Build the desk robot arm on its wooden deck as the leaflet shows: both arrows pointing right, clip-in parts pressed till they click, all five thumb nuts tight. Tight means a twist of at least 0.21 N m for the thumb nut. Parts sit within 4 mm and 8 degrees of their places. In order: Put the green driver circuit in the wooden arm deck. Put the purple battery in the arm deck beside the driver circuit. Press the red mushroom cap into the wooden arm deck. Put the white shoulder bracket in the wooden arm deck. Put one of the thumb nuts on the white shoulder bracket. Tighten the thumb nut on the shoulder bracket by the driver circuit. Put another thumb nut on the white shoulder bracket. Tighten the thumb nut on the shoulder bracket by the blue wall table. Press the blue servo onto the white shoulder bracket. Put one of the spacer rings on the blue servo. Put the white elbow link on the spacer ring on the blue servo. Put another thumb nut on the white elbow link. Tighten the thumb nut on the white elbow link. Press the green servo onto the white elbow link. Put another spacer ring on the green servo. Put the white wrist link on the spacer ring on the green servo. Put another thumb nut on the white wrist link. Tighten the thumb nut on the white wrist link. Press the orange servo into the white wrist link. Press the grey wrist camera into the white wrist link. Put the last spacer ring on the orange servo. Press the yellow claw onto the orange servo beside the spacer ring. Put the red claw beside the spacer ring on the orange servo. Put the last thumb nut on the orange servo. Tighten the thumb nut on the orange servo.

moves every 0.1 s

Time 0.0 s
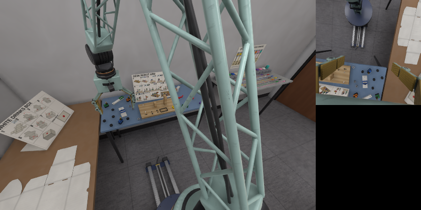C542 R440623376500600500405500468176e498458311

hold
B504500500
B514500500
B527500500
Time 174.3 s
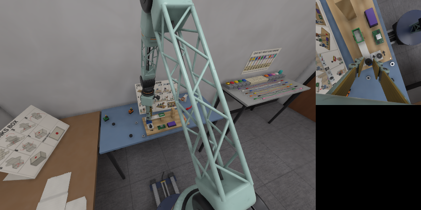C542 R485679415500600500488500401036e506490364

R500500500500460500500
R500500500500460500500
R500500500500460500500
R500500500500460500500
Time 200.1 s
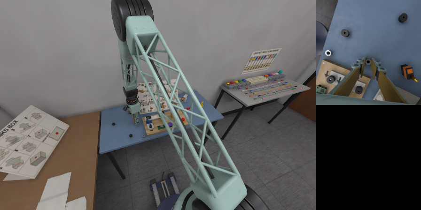C542 R453699416500600500444500583022e481509369

R509465500500502500500
R518457502500504499500
R532453504499505499500
R543457505499506499500
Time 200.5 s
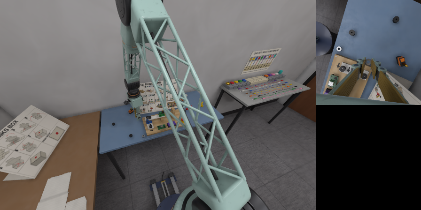C542 R460682417500600501448499585022e490496363

R551463506498507500500
R555468506498508499500
R558472508499508499500
R559474508499508498500
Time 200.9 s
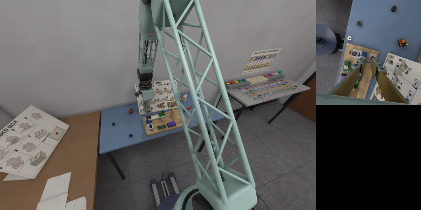C542 R483667420498600501457499591022e508484359

R560476507499507498500
R559479507499506498500
R553489506499505498500
R543499505499504498500
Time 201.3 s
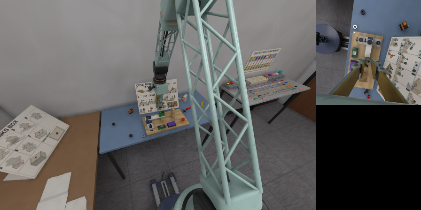C542 R507659423498600500466499594022e525478357

R525507504
R509508501
R501506500
R499503500
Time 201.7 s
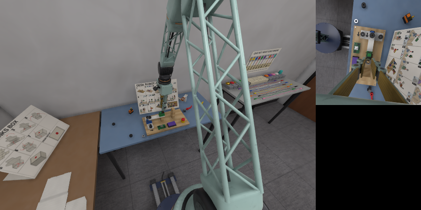C542 R513661424499600499468500595022e528479359

R500501501
hold
hold
hold
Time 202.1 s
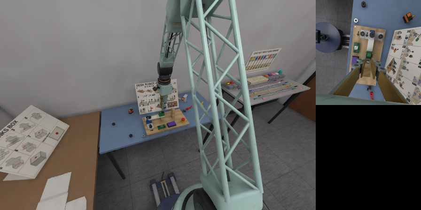C542 R513661424500600500467500595022e527479359

hold
R500502500
R500504500
R500505500
R500505500
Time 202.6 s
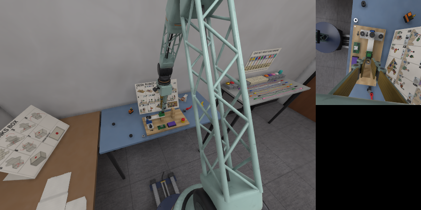C542 R513663424500600499467500595022e527480360

R500505500
R500505500
R500504500
R500505500
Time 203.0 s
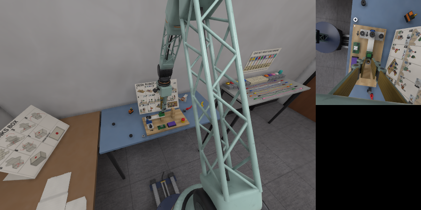C542 R513665424500600499467500595022e527481361

R500505500
R500505500
R500505500
R500506500
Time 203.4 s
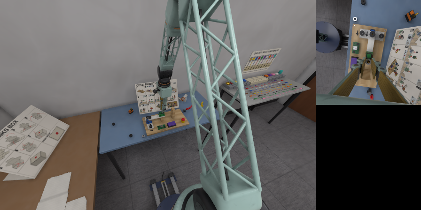C542 R513667424500600500467500595022e527482363

R500505500
R500505500
R500505500
R500505500
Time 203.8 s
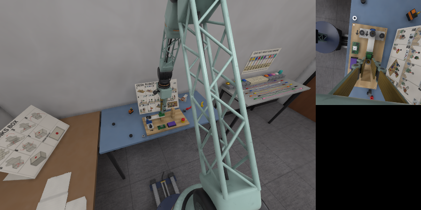C542 R513669424500600499467500595022e526484364

R500505500
R500505500
hold
hold
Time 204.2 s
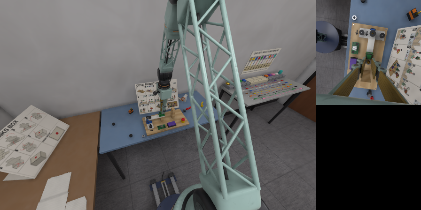C542 R513670424500600500467500595022e526485365

R500502500500500500510
R500501500500500500509
hold
hold
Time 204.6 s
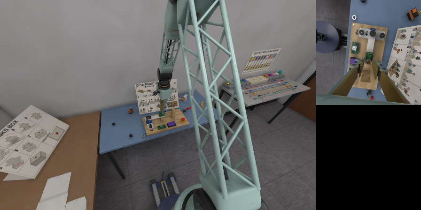C542 R513671424500600500467500595032e526485365

R500499499
hold
hold
hold
R500491501
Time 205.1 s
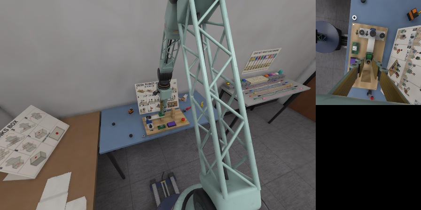C542 R513670424500600500467500595032e526484365

R503481503500500500519
R513473512500498500500
R524474524500496500500
R535481535499494500500
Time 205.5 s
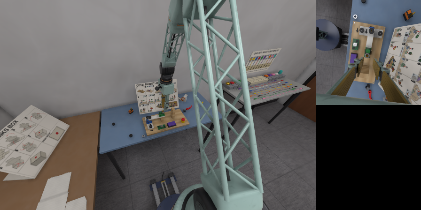C542 R518661429500600500465500594046e531480361

R542491541499493500500
R546500545500493500500
R546503545501492499500
R545504545501491499500
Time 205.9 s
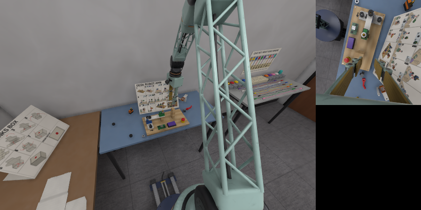C542 R537658447499600499455501589051e542486369

R545505545501490499500
R546506546502490499500
R544506547503490499500
R543506548502490499500
